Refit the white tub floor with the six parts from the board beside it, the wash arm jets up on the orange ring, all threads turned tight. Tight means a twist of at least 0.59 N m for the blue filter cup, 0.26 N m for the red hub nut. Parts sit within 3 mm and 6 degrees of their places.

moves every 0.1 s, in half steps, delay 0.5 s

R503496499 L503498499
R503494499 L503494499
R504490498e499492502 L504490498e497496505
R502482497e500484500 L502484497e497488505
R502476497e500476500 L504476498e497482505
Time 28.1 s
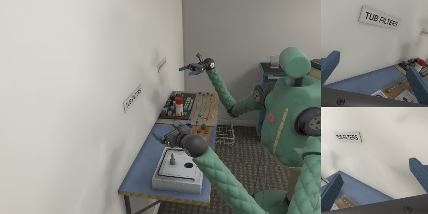C524 R531627685414507450450496586110e638731735 L495640510446507584583487555110e607715410

R503470499e500472500 L503470499e497476505
R503464499e500466500 L503464499e497468505
R503456499e499458502 L501458498e498462503
R504452498e498454503 L502454497e495458504
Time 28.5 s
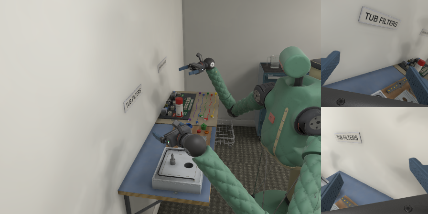C524 R531625685414507450450496586110e637730735 L495638510446507584583487555110e607713410

R504446498e496450507 L504448498e492456504
R502446497e494448506 L503446499e492456504
R501450498e498452503 L503450499e495458504
R503452499e499454502 L501452498e495458504
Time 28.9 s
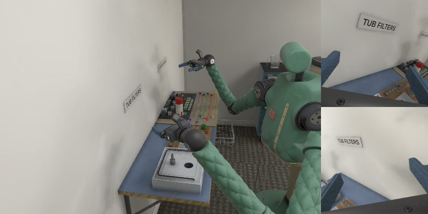C524 R531618685414507450450496586110e637722735 L495631510446507584583487555110e606706410

R504454498e500456500 L504454498e497460505
R504452498e499454502 L504454498e497458505
R504456498e500458500 L504458498e498460503
R503456499e499458502 L501456498e497462505
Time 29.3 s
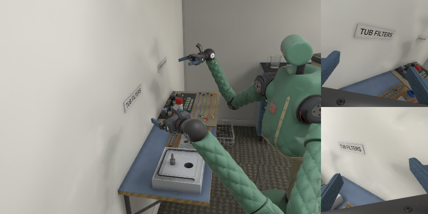C524 R531607685414507450450496586110e637712736 L495620510446507584583487555110e606696410

R503454499e499456502 L501456498e494462506
R504454498e499456502 L503456499e497460505
R504456498e499458502 L504456498e497462505
R502456497e499458502 L504456498e497464505
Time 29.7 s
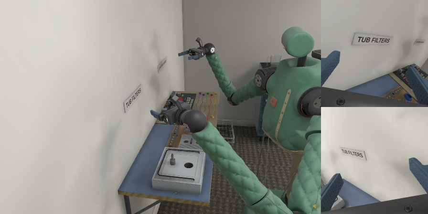C524 R531599685414507450450496586110e637704736 L495611510446507584583487555110e606689410

R501452498e498454503 L504452498e495460504
R504454498e499456502 L504456498e495460504
R504458498e500458500 L504458498e497462505
R504456498e499456502 L503456499e494460506
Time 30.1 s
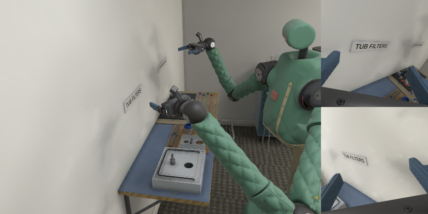C524 R531590685414507450450496586110e637695736 L495603510446507584583487555110e606679410

R503458499e500458500 L501458498e497462505
R503456499e499458502 L502458497e497464505
R504456498e499456502 L504456498e497462505
R504454498e499454502 L504454498e494460506
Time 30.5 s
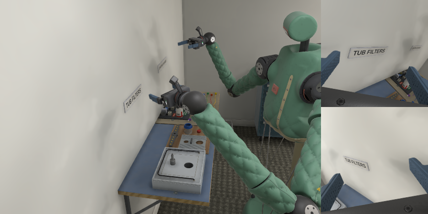C524 R531580685414507450450496586110e637684736 L496592510446507584583487555110e606668409

R504456498e499456502 L504456498e497462505
R504454498e496456502 L504456498e494462506
R504456498e497458501 L503458499e494464506
R502456497e499456502 L501458498e494462506
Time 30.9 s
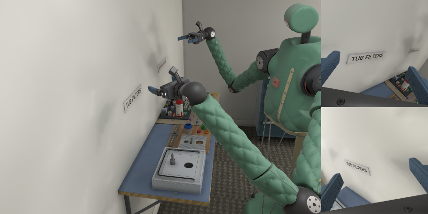C524 R531572685414507450450496586110e637677736 L495584510446507584583487555110e606661409

R502454497e499454502 L502456497e495460504
R504456498e499458502 L504456498e497462505
R503454499e499454502 L504452498e494460506
R503458499e500458500 L504458498e496462507
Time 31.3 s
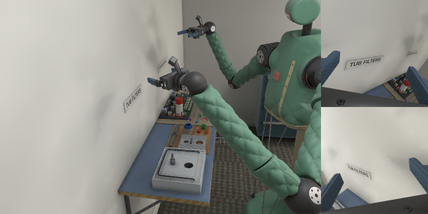C524 R531562685414507450450496586110e637666736 L495574510446507584583487555110e606650410

R504454498e499454502 L504456498e495460504
R504454498e499456502 L504456498e495460504
R504452498e498452503 L504452498e494458506
R504454498e499454502 L504454498e494460506
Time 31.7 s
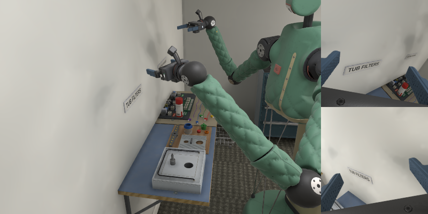C524 R531552685414507450450496586110e637657736 L495565510446507584583487555110e606641409

R504454498e499454502 L504454498e494460506
R504458498e500460500 L504460498e496464507
R504466498e502466497 L503468499e498468506
R504470498e502470497 L503472499e498472506
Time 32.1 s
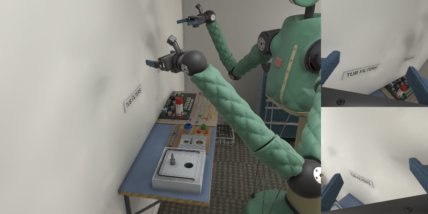C524 R531543685414507450450496586110e637648736 L495556510446507584583487555110e606631409

R504478498e500478500 L504478498e496482507
R504486498e498484503 L502486497e494492506
L502490497
hold
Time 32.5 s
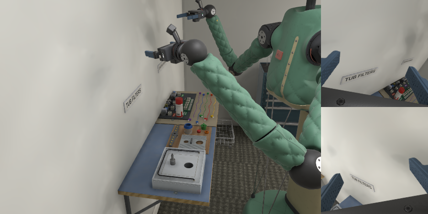C524 R531535685414507450450496586110e637639736 L495547510446507584583487555110e607623409

R504494498
hold
R504494498
R504498498500500500460
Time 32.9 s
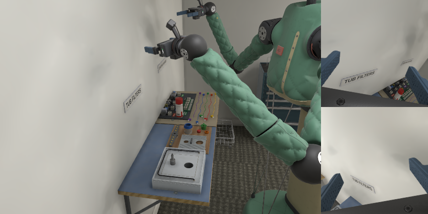C524 R531532685414507450450496586110e638637735 L495545510446507584583487555110e607620409

R504510491503498499460
R505528482504496498460
R504554469506492494460
R504578457510488492460
R506588451510488492460
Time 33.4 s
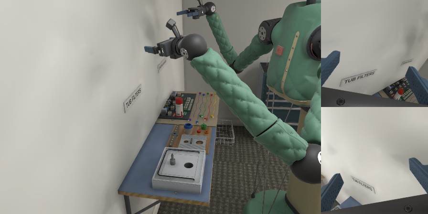C524 R531532685414507450450496586110e638637735 L495545510446507584583487555110e607620409

R507596449511488490500
R506596451513486492500
R507600449513486492500e540518483
R507600449512486489500
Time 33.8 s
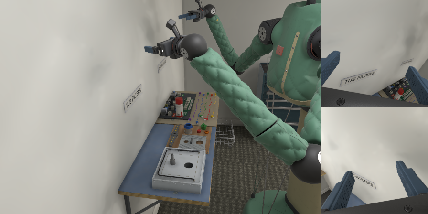C524 R531542681416512447446495584060e642642732 L495545510446507584583487555110e607620409

R506598451512486489500
R506596451513486492500
R507598449513486492500
R506594451511488490500
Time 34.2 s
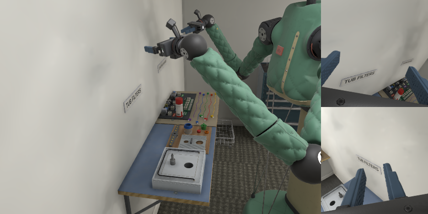C524 R531563670423521440437491578030e651650726 L495545510446507584583487555110e607620409

R506598451512488489500
R506596451511486490500
R507596452511486490500
R506596454513486492500
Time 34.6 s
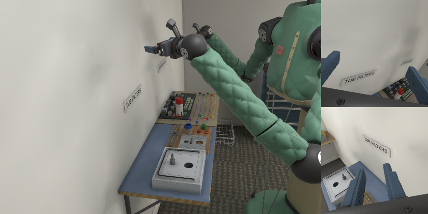C524 R532586659431532435429489570030e659653723 L495545510446507584583487555110e607620409

R505598453514486490500
R506594454512488489500
R506594454511488490500
R507598452513486492500
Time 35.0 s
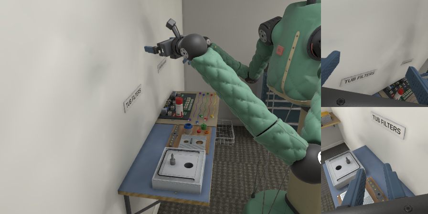C524 R532608649441542432422490562030e665654721 L495545510446507584583487555110e607620409

R506596454513486492500
R506596454511488490500
R506596454511488490500
R507596452513486492500e464514486
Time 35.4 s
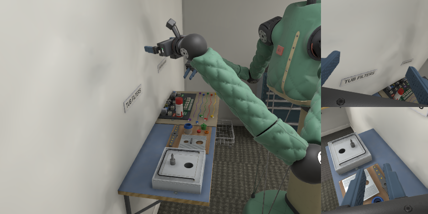C524 R533627640450552431416490554030e665654722 L495545510446507584583487555110e607620409

R506596454514486490500e462518482
R505594456513488492500e461520479
R506594454511488490500e460522476
R506586458511488490500e462524475
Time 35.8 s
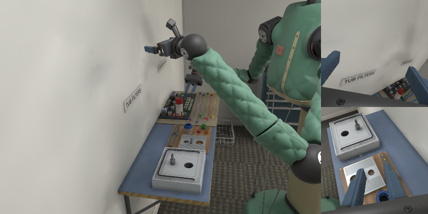C524 R534652628461562431410492543030e662655721 L495545510446507584583487555110e607620409

R505580463510488492500e461524472
R505576463510488492500e465524470
R506568466509490494500
R504550476508494496500
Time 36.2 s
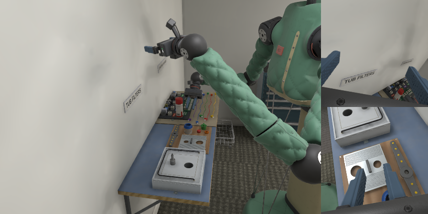C524 R534674618473570434406495533030e656659717 L495545510446507584583487555110e607620409

R504532486504496498500
R502512494
hold
R503498499
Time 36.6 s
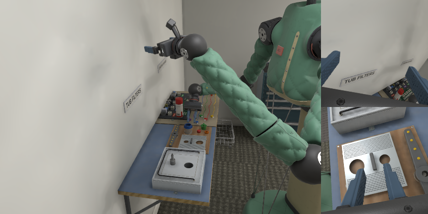C524 R535692610483576438403499524030e650663711 L495545509446507584583487555110e607619409

hold
hold
hold
R502494501
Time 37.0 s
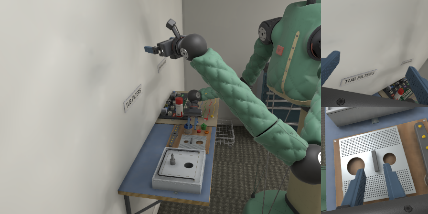C524 R535699607486578439402500522030e648664710 L495545509446507584583487555110e607620409

hold
R503496499
hold
R503496499
hold
R501502498501500498500
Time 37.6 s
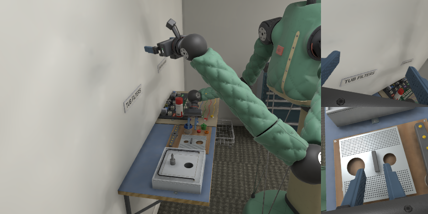C524 R535698607486578439402500522030e649664710 L495545509446507584583487555110e607620409

R500508493
R498518484
R497532479
R496540476
R498540477e491524466
R498538482e492522468
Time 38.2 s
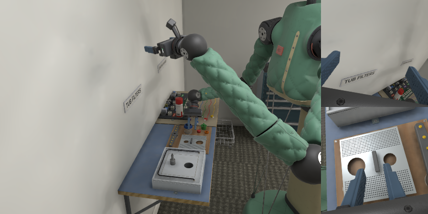C524 R535699607487578439402500522030e648664710 L495545509446507584583487555110e607620409

R499532483e491518473
R499520487
R500512493
R501504498
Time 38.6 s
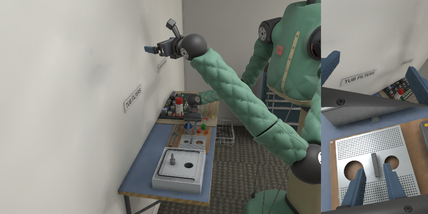C524 R535705602487578439402500522030e647667706 L495545509446507584583487555110e607620409

hold
R502498501500500500470
hold
hold
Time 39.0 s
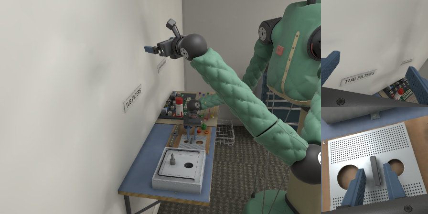C524 R534713598487578439402500522030e647671701 L495545509446507584583487555110e607620409

hold
hold
hold
R501486498
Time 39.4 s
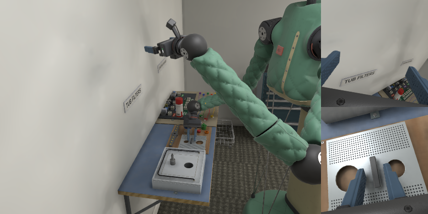C524 R534713598487578439402500522015e647671701 L495545509446507584583487555110e607620409

R500470493
R496448481
R490428467e462508482
R485422454e449514469
R482424440e439518458
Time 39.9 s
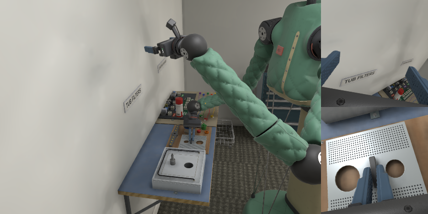C524 R534713598487578439402500522009e647671701 L495545509446507584583487555110e607620409

R478434431500500500500e434520447
R474442423e429520437
R474450416e428522427
R473460413e431520423
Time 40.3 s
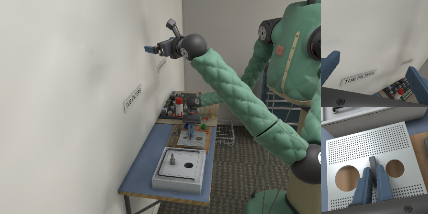C524 R531699591487579440402500522009e641672698 L495545509446507584583487555110e607620409

R473470413e435518421
R471474409e434516414
R470480406e437514413
R469486408500502500500e442508414
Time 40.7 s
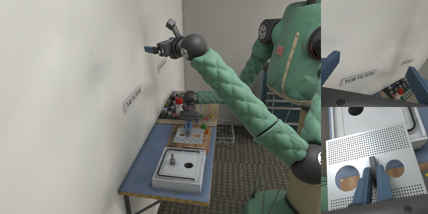C524 R526687575487579440402500522009e627676686 L495545509446507584583487555110e607620409

R471492409e446506414
R472498412e452504416
R478508428e464502431
R481514445e474500445
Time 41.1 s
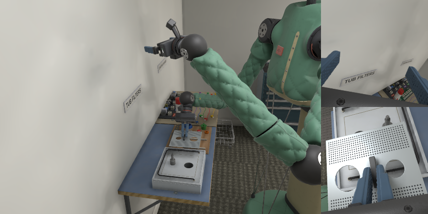C524 R520683557487579440402501522009e617679674 L495545509446507584583487555110e607620409

R490514467
R497510486
hold
hold
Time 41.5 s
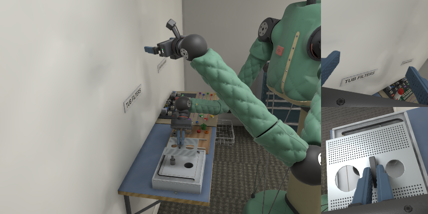C524 R512683536487579440403501522009e605681653 L495545509446507584583486555110e607619409

hold
hold
hold
hold
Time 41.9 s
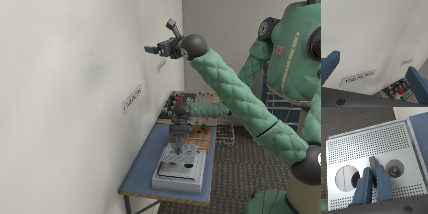C524 R511686530487579440403501523009e604681648 L495545509446507584583487555110e607619409

hold
R501496506
hold
R501498503
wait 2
R502498501
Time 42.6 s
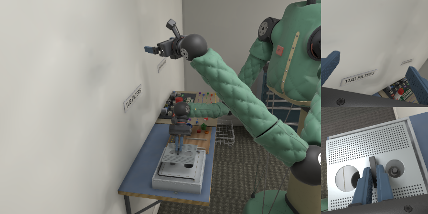C524 R511686531487579440403501523009e604681649 L495545509446507584583487555110e607619409

R502500501
R502506501
R502514501
R502528501
R501536503497502501500
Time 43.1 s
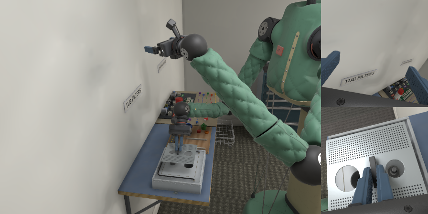C524 R511686531487579440403501523009e604681649 L495545509446507584583487555110e607619409

R501536503
R503532502e508506491
R503532502e505504489
R502532501e504502491
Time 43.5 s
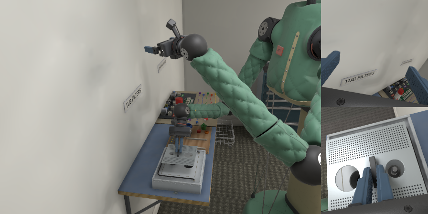C524 R511690530487579440403501522009e605681649 L495545509446507584583487555110e607619409

R501528503e501502491
R501526503
R502516501
R502506501
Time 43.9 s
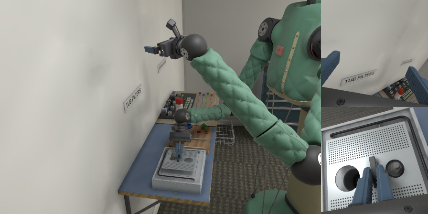C524 R511698531486578439403501523009e608683649 L495545509446507584583487555110e607619409

hold
hold
R503502502500500500510
R503502502500500500507
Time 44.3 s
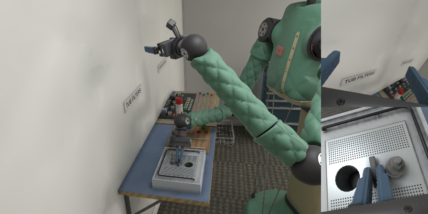C524 R511704530486578439403501523009e610683649 L495545509446507584583487555110e607619409

hold
hold
hold
hold
hold
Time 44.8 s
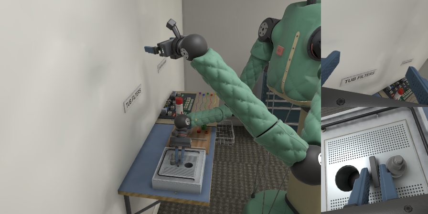C524 R511704530486578439403501523019e610683649 L495545509446507584583487555110e607620409

hold
R502488508
R504478519502498501500
R510468543506494499500
R516462563509492497500
R521464585514488497500e484478557
R524472602518486498540e484474568
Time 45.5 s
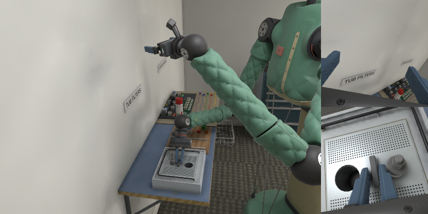C524 R511704531486578439403501523016e610683649 L496545509446507584583487555110e607619409

R525480605521484497540e482470574
R525482607521484497540e484466576
R524484609521484497540e487462578
R524488609520482499540e492460578
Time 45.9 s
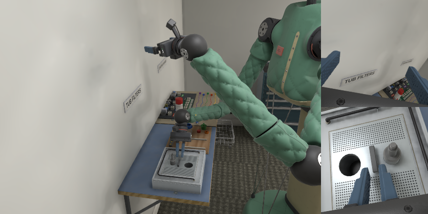C524 R513699539489581442402501520016e609681656 L495545509446507584583487555110e607619409

R524488614520482499533e493458579
R523490611520484499500e498458575
R523490611522484500500e501454575
R525492612521484502500e503450576
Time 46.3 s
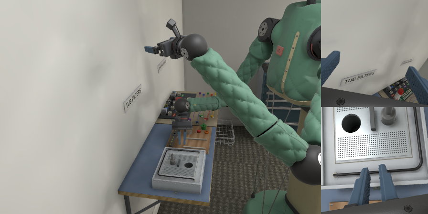C524 R518694564496589455400500508022e607673678 L495545509446507584583487555110e607619409

R523492611521484502500e507448576
R523494611521484502500e509446573
R522498605519484503500e513446568
R521504602519484503500e516446563
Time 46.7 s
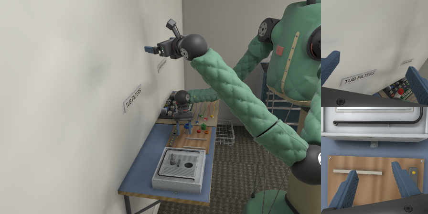C524 R523692588502595469400500495066e608663697 L495545509446507584583487555110e607619409

R518510589518486505500
R516516578517488504500 L503498499
R511516553511492502500
R507512533508494503500
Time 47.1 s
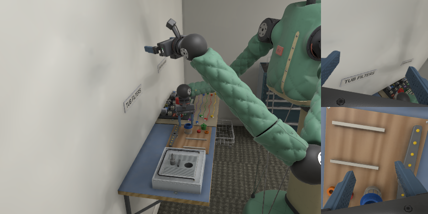C524 R528691612503599485401500483066e613651715 L495545509446507584583487555110e607620409

R505508515
hold
hold
hold
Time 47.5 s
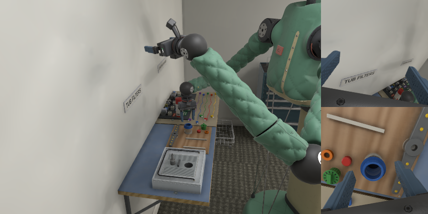C524 R531694631501600497404500473066e617641726 L495545510446507584583487555110e607620409

hold
hold
R503496495
hold
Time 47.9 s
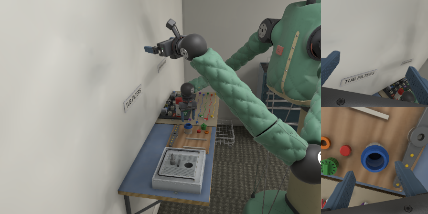C524 R532696634500600500404500471066e617639727 L495545510446507584583487555110e607620409

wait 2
R500506500
R500516500501500498500
R502526501
R502534501e502522482
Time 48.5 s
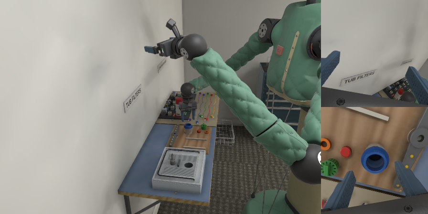C524 R532695633500600500404500471066e617640727 L495545510446507584583487555110e607620409

R502536501
R502528501
R501518498
R501508498
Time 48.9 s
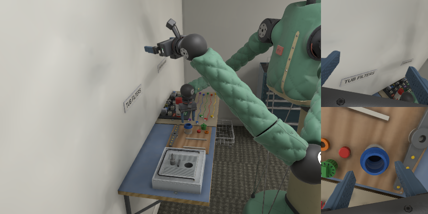C524 R532698633501600500404501471066e617640727 L495545510446507584583487555110e607620409

R503502499
hold
hold
R503496499500500500460
